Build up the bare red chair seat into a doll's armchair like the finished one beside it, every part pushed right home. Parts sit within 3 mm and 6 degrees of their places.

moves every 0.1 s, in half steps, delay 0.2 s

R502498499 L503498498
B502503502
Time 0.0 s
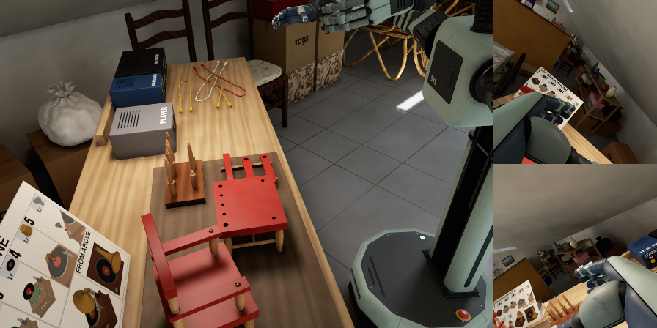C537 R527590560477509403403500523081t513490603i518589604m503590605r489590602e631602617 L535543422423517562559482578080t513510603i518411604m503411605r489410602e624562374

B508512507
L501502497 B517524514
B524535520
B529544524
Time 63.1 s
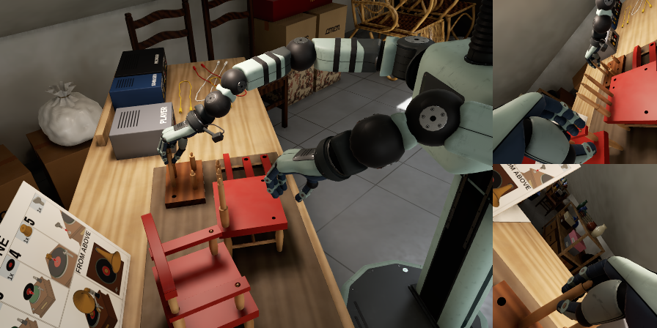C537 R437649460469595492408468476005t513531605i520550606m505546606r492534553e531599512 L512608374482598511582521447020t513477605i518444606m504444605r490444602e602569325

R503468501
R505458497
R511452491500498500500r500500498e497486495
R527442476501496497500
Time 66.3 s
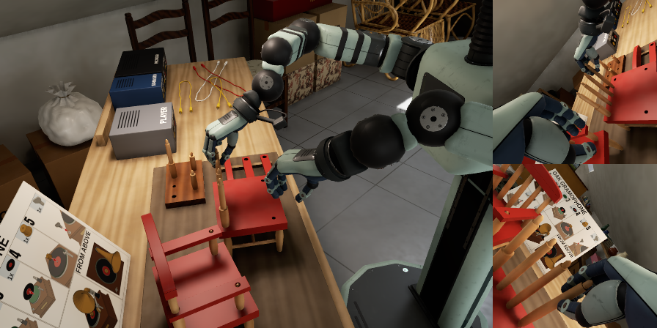C537 R475627424477597488413474458003t513532604i521550605m506545605r491536548e531584504 L512608374482598511582521447020t513477605i518444606m504444605r490444602e602569325

R501504502e498514501
hold
hold
hold
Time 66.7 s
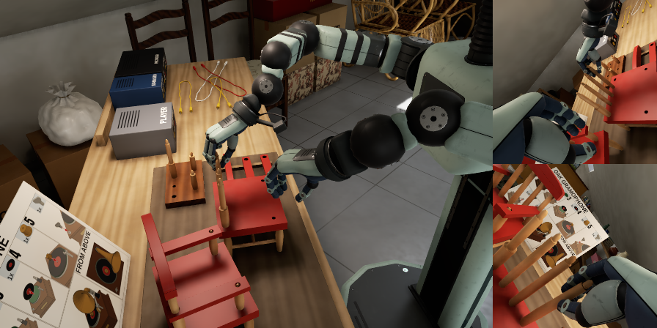C537 R475629424477597488413474458003t513532604i521550605m506545605r491536548e531585504 L512608374482598511582521447020t513477605i518444606m504444605r490444602e602569325

Rt501504499i499496499
Rt500501500i500499500
Rt500499500i500501500m500501500
hold
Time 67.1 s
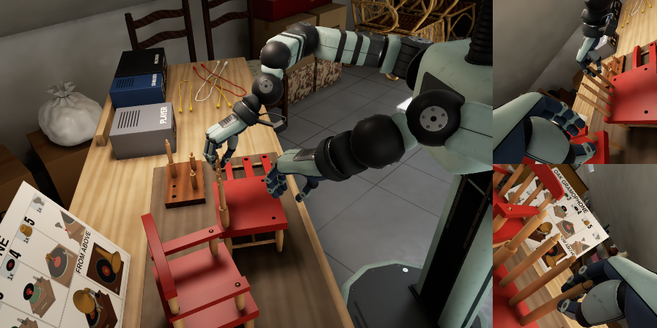C537 R475629424477597488413474458004t513531604i521550605m506545605r491536548e531586504 L512608374482598511582521447020t513477605i518444606m504444605r490444602e602569325

Rt500499500i500501500m500502500
Rt500499500i500501500m500502500
Rt500496500i500504500m500505500
Rt500495500i499505500m500509500r500499503
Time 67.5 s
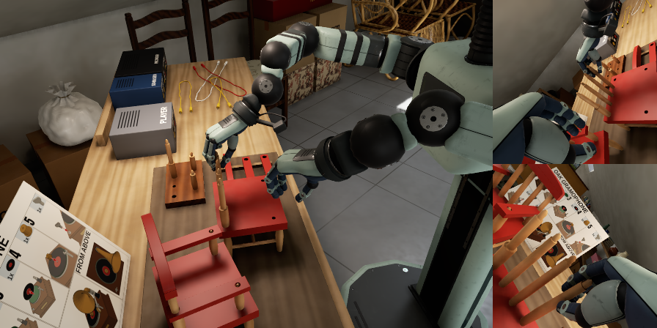C537 R475629424477597488413474458007t513530604i521552606m506546605r491536548e531586504 L512608374482598511582521447020t513477605i518444606m504444605r490444602e602569325

Ri499504500r500499504
Rt500497500i499501500m500504500r500499504
Ri499498500r500499504
hold
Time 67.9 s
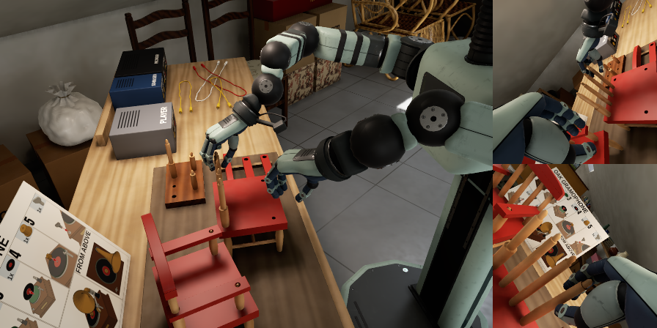C537 R475629424477597488413474458018t513525604i521557606m506554605r491535551e531586504 L512608374482598511582521447020t513477605i518444606m504444605r490444602e602569325

hold
Rr500500501
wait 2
R488486522500502500500t500497500i500503500m500503500
R472474543498506501500t500493500i500506500m500507500
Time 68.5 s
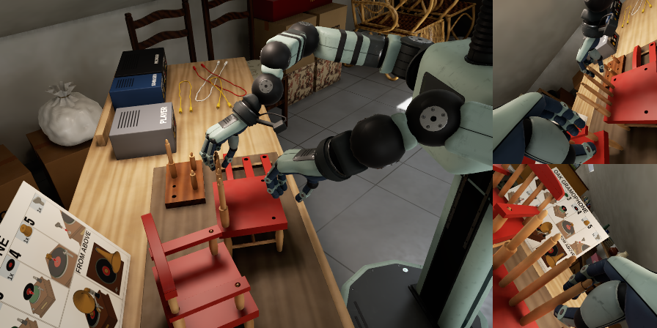C537 R475629424477597488413474458017t513525604i520555606m506554605r491534555e531586504 L512608374482598511582521447020t513477605i518444606m504444605r490444602e602569325

R456470565498510504500t500490500i500509500m500509500
R444474577499512506500
R437478581499514506500
R436482579499516506500
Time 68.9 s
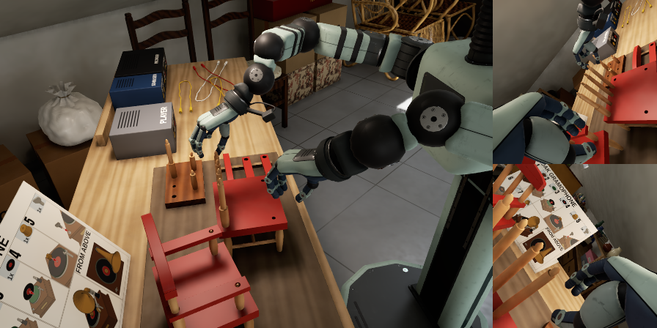C537 R469625431476596488412473462029t513519604i520560606m506560605r491534555e532584509 L512608374482598511582521447020t513477605i518444606m504444605r490444602e602569325

R434488580500518504500e502510515
R436494579499516506500
R434508580499516506500
R437520577499516506500
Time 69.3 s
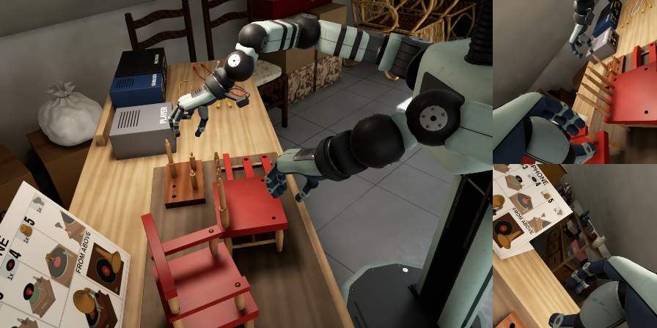C537 R453621450471595491409469474037t513514604i520564606m506564605r491534555e533584514 L512608374482598511582521447020t513477605i518444606m504444605r490444602e602569325

R441538572499516506500
R449552562500512504500
R463556546500510504500
R481546526
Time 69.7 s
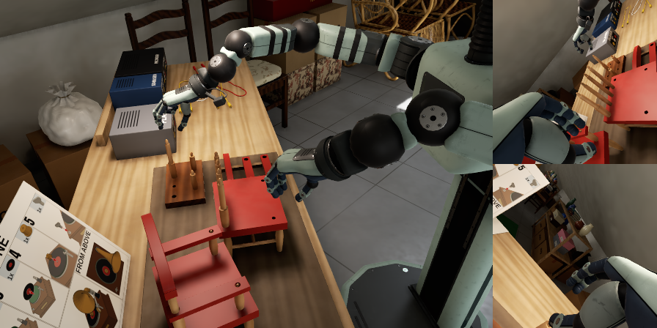C537 R439627466467594494407466484037t513514604i520564606m506564605r491534555e534587517 L512608374482598511582521447020t513477605i518444606m504444605r490444602e602569325

R494528513
hold
hold
hold
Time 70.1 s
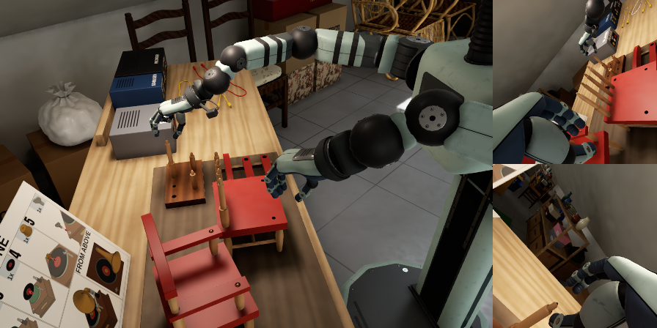C537 R435635471465594495407465487037t513514604i520564606m506564605r491534555e533592517 L512608374482598511582521447020t513477605i518444606m504444605r490444602e602569325

hold
hold
R502498499
hold
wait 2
